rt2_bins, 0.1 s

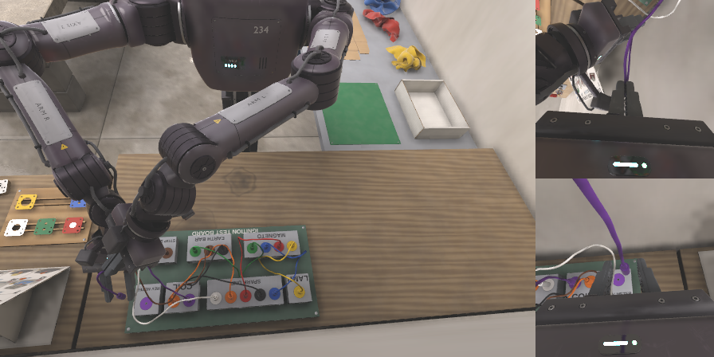R 664 -311 1028, 72 -1 -70, -1 -100 0, 36. L 637 -278 1175, 35 -62 -71, 87 49 0, 2. Base. Camera 769 -47 1722, -49 12 -87, 9 99 9

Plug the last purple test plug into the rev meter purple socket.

0 129 128 128 128 128 128 173 128 128 128 128 128 128 254 128 128 128
